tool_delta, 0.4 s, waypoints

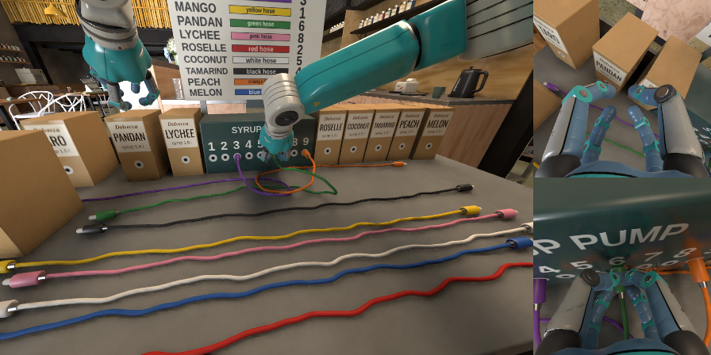R 21 186 516, -3 70 71, 73 51 -46, 6, tips 0 -5 120, 3 0 120, 0 14 121, -19 0 121. L -263 29 400, -42 66 62, 13 -64 76, 25, tips 0 19 123, 19 0 123, 0 -19 123, -20 0 124. Base. Head -20 27. Camera 249, 0 46 89, 100 0 0

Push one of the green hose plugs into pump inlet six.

R500499501501501500506t500489503i512500502m500501501r502500501 L500500501500500500499t500500500i500500500m500500500r500500500 B500500500
